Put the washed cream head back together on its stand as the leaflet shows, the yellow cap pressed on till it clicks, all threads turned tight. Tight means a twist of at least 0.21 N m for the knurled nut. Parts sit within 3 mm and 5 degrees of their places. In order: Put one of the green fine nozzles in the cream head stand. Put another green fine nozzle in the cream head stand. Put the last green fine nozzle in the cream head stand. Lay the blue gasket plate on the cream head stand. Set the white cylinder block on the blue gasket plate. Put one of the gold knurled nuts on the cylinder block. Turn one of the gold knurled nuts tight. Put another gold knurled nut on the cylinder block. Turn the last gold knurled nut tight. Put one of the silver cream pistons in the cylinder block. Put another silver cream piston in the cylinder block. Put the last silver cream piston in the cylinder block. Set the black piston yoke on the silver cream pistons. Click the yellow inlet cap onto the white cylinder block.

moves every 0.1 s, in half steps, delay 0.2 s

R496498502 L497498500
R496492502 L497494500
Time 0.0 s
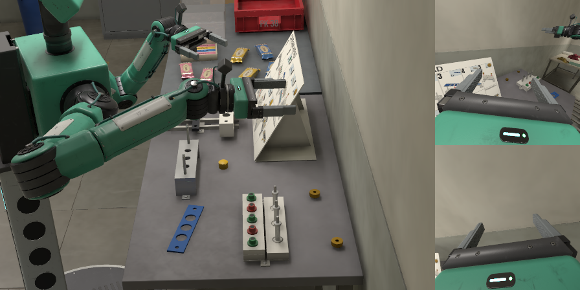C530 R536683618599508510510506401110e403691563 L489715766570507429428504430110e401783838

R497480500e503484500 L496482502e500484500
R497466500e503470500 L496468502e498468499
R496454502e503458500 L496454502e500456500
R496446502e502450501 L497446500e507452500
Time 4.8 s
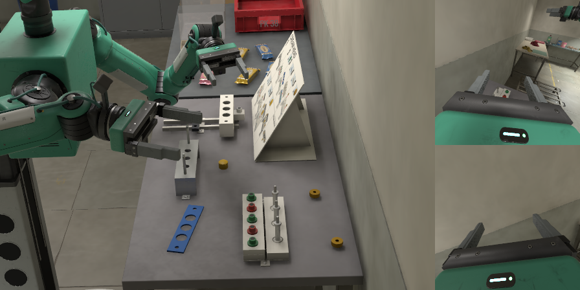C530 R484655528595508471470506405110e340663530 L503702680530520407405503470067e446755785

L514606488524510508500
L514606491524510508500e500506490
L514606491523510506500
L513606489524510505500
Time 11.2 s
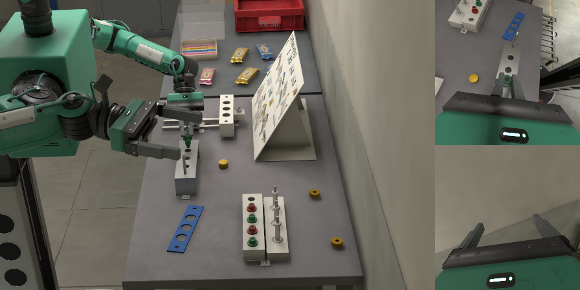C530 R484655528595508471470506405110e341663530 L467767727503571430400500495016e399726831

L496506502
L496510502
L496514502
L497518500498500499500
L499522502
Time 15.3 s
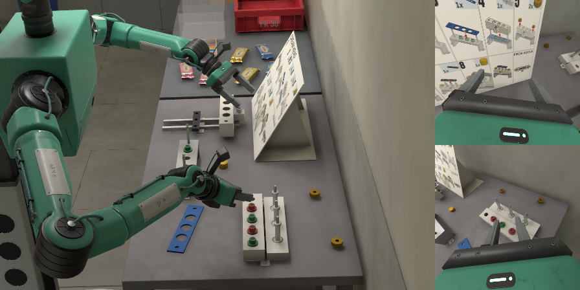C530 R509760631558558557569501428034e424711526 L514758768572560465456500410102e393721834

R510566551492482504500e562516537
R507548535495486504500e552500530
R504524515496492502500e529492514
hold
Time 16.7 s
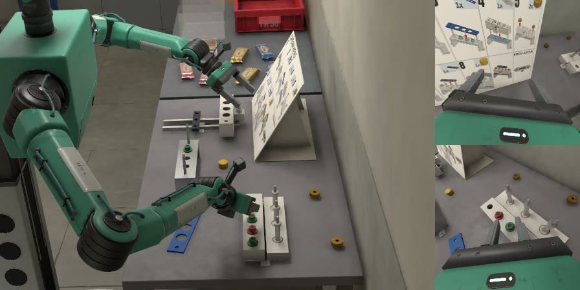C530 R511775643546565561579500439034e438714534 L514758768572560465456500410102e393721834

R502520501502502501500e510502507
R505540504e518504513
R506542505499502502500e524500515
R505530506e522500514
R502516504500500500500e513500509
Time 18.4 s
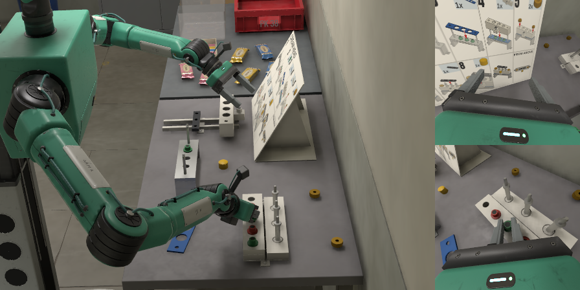C530 R513780644546565560579501438016e443712536 L514758768572560465456500410102e393721834

R471460543500506500500
R458468566500508500500
R448474583500512500500
R444478588501512498500
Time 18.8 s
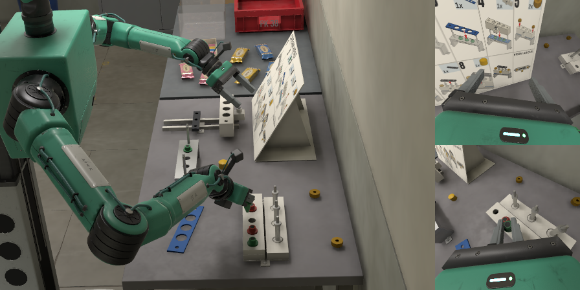C530 R507771653549565558576501435016e444715538 L514758768572560465456500410102e393721834

R442480594501512498500
R439482594500512500500
R439486594500512500500
R442488591500512500500
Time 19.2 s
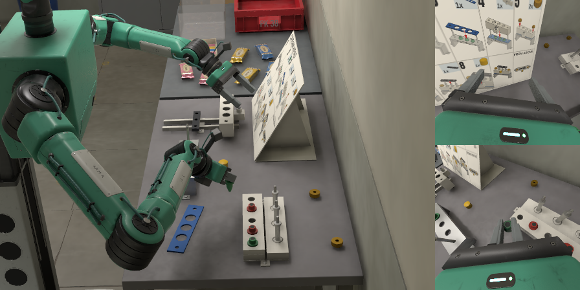C530 R495767673554565553570501428016e451729552 L514758768572560465456500410102e393721834

R441490593500512500500
R439492592500512500500e527564620
R439492592500512500500e519562627
R439494592498512499500e513554633
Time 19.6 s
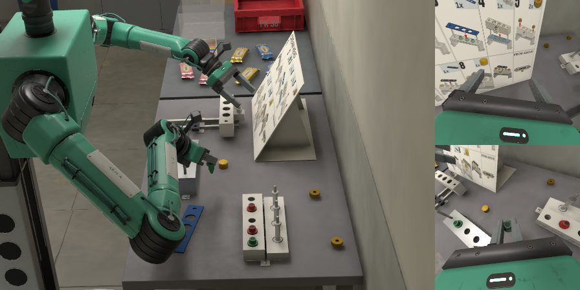C530 R485766690558565549564501423016e458739568 L514758768572560465456500410102e393721834

R440500590498512499500
R445506583500512500500
R456516564500510500500
R471520541501506498500
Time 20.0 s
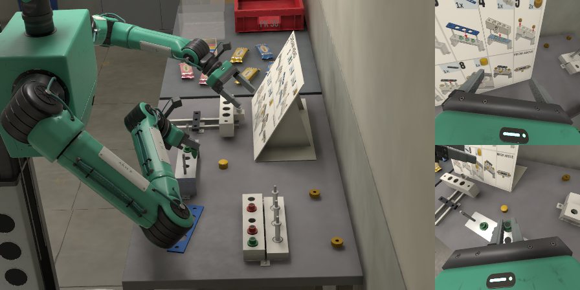C530 R471766712563566542556500417016e460753603 L514758768572560465456500410102e393721834

R486514517
hold
hold
hold
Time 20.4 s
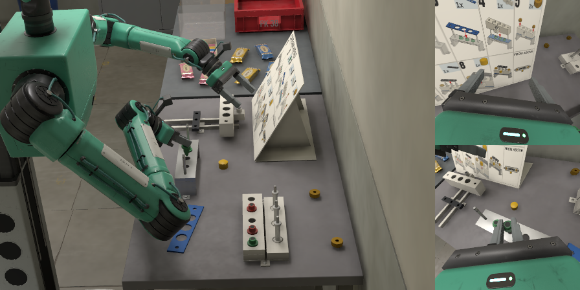C530 R467769718564565541553500415016e458756610 L514758768572560465456500410102e394721834

R498502499
R498508496500502500500
R498516496
R498520496
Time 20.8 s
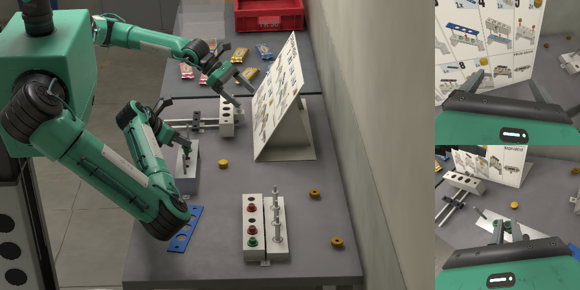C530 R467770718564565540553500415016e458756610 L514758768572560465456500410102e393721834

R500526497
R498530499
R498528499
R497522498
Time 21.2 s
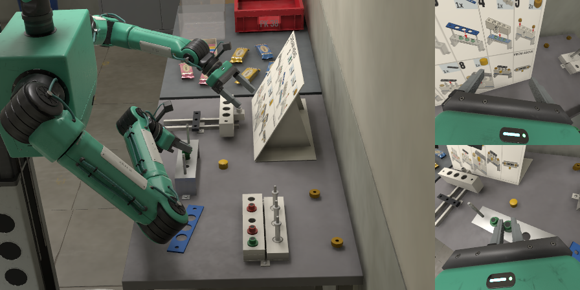C530 R467775718564565540553500415016e456757608 L514758768572560465456500410102e394721834

R497512498
hold
hold
R498500499500500500518
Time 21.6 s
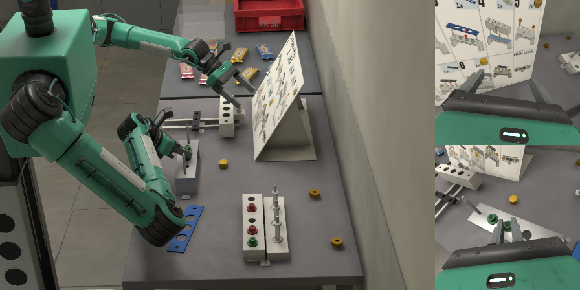C530 R467778718565565540553500415016e455758607 L514758768572560465456500410102e394721834

hold
hold
hold
R495486494
R490466490
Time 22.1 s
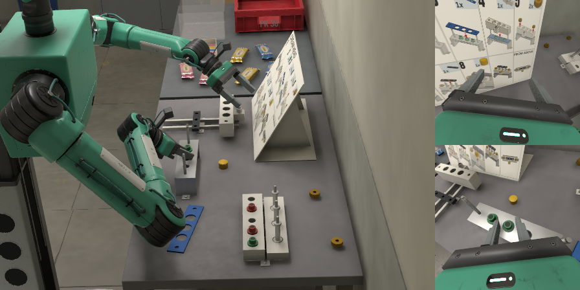C530 R467779718564565540553500415034e455758607 L514758768572560465456500410102e394721834

R493448483500506500500
R504436474500512500500
R523440455501518498500
R544450436502522497500e506490467
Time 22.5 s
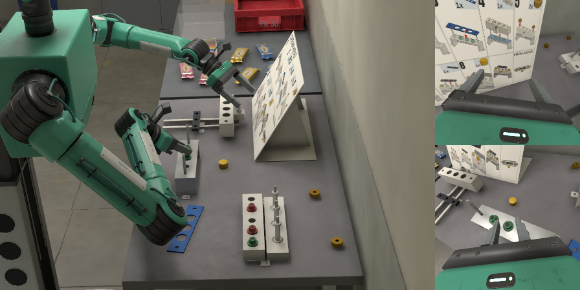C530 R466771715565565538550500414034e457757608 L514758768572560465456500410102e394721834

R558466419501524498500
R564482411501524498500
R565492406501524496500
R563500405501524496500
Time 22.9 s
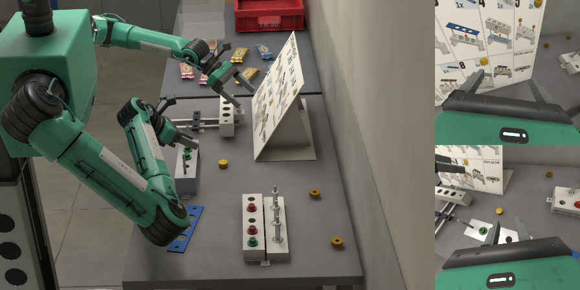C530 R477762701571564528536501407034e458754598 L514758768572560465456500410102e394721834

R559504404500524497500
R554508401500526497500
R551512399500526497500
R546514398500524497500
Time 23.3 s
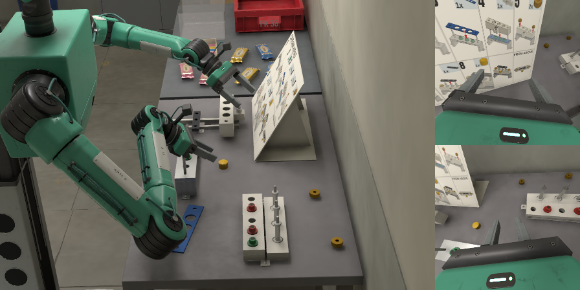C530 R490762681577562515519500402034e455750582 L514758768572560465456500410102e393721834

R540516396500524497500
R534516394501524496500
R529518391501524496500
R525518390500524497500
